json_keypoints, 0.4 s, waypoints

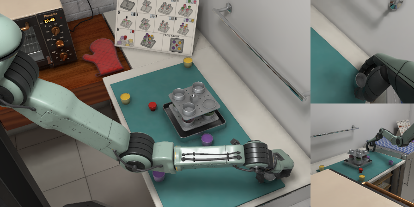R 802 -78 830, 0 0 -100, 93 36 0, 47, tips 20 22 148, 31 88 150, 8 88 150, -13 48 79. Camera 385 -657 1866, 5 69 -72, 99 -13 -6
{"arm": {"points": [802.2, -77.2, 949.7, 771.2, -89.8, 829.8, 833.3, -65.6, 829.7], "thumb": [19.5, 22.4, 148.4], "index": [31.1, 87.8, 150.1], "middle": [7.9, 88.4, 149.7], "ring": [-13.3, 48.2, 79.2]}}

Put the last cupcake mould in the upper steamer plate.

{"arm": {"points": [801.6, -76.5, 952.7, 779.5, -85.6, 832.7, 823.8, -68.3, 832.7], "thumb": [19.5, 24.2, 148.4], "index": [31.1, 82.8, 150.1], "middle": [7.8, 82.1, 149.7], "ring": [-13.3, 48.1, 79.3]}}
